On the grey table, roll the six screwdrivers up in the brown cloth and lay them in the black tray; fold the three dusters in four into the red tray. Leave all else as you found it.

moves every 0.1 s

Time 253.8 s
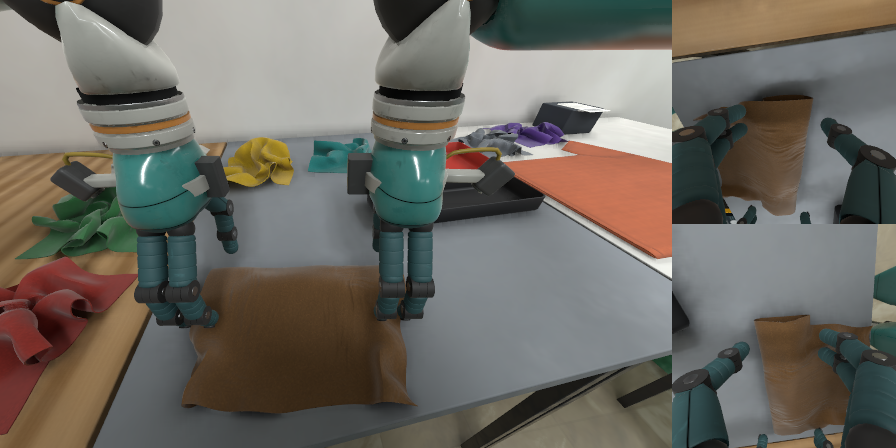C538 R517550296500600500501500400077t500452645i512546646m488547647e592488294 L471550295500600500498500600083t500550646i512450647m488450647e406466265 E488538

R500509500 L500508500
R500508500 L500508500
R500508500 L500509500
R500508500 L500509500
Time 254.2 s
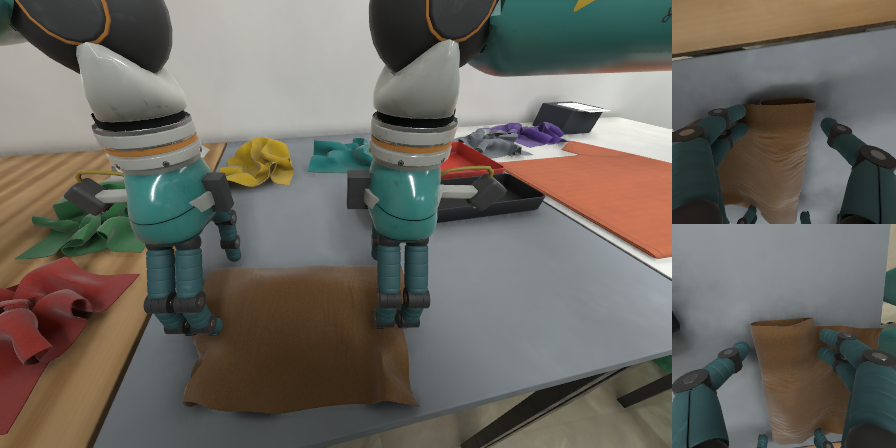C538 R517553296500600500502500400077t500452645i512546646m488547647e592490294 L471553295500600500498500600083t500550646i512450647m488450647e407468265 E488538

R500507500 L500507500
R500506500 L500505500
R500504500 L500504500
R500503500 L500503500
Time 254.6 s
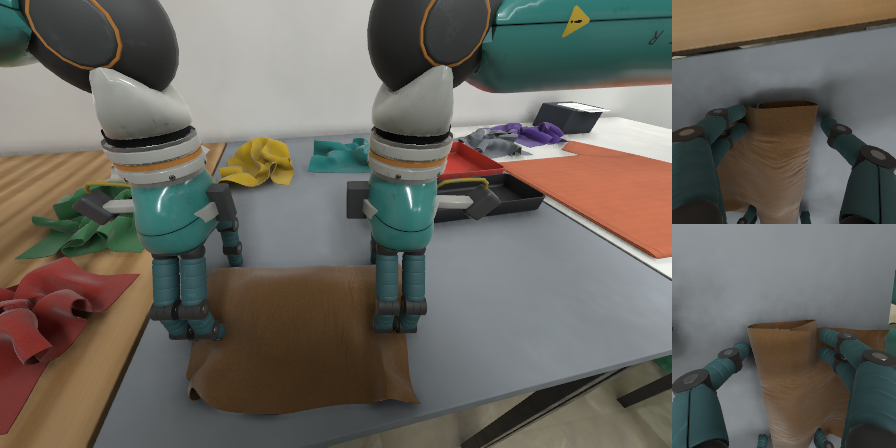C538 R517555296500600500502500400077t500452645i512546646m488547647e592492293 L471555295500600500498500600083t500550646i512450647m488450647e407470265 E488538

L500502500
hold
hold
Rt500506500i500495500m500495500 Lt500493500i500505500m500505500
hold
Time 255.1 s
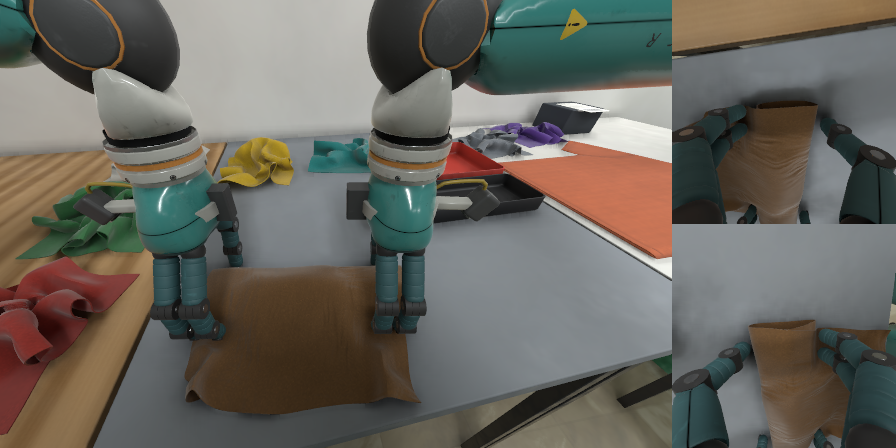C538 R517556296500600500502500400073t500455645i512545646m488545646e592492293 L471556295500600499498501600080t500548646i512452646m488451647e407470265 E488538

Ri500495500m500495500 Lt500494500i500505500m500505500
Rt500505500i500495500m500495500 Lt500498500i500505500m500505500
Rt500505500i500495500m500495500 Lt500499500i500505500m500505500
Rt500505500i500495500m500495500 Lt500503500i500505500m500505500
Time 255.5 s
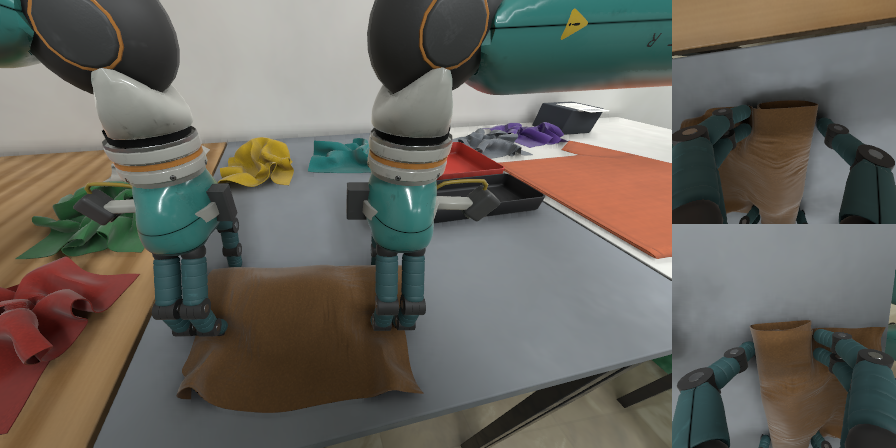C538 R517556296500600500502500400062t500461645i512540646m488540646e592492293 L471555295500600500498500600073t500546646i512456646m488456646e407470266 E488538

Rt500505500i500495500m500495500 Li500505500m500505500
Rt500505500i500495500m500495500 Lt500503500i500505500m500505500
Rt500505500i500495500m500495500 Li500505500m500505500
Rt500505500i500495500m500495500 Li500505501m500505501
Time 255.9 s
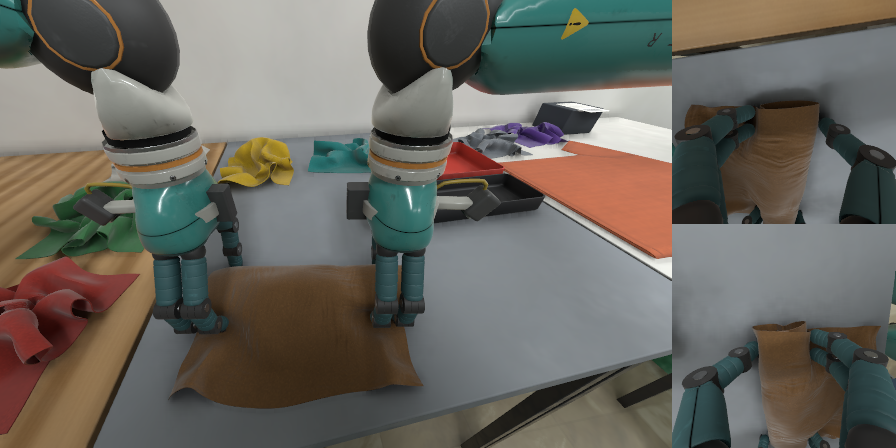C538 R517556296500600500502500400053t500466645i512535646m488536646e592492293 L471556295500600499498501600071t500548646i512461646m488460646e407470266 E488538

Rt500505500i500495500m500495500 Li500505501m500505501
R500501500t500505500i500495500m500495500 Li500505500m500505500
Rt500505500i500496500m500495500 Li500505500m500505500
Rt500505500i500496500m500495500 Li500505500m500505500
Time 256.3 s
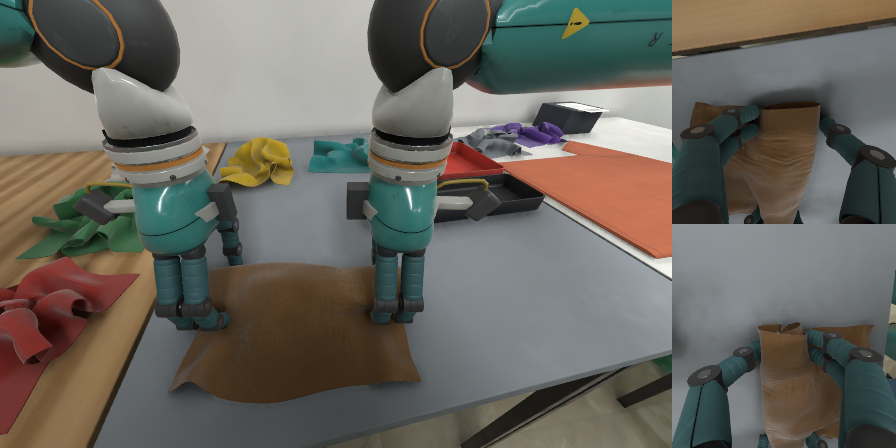C538 R517556296500600500502500400043t500471646i512530646m488532647e592492293 L471555295500600499498501600067t500549646i512466646m488464646e407470266 E488538

Rt500505500i500496500m500495500 Li500505500m500505500
Rt500505500i500496500m500495500 Li500505500m500505500
Rt500505500i500496500m500495500 Li500505500m500505500
Rt500506500i500496500m500495500 Li500505500m500505500
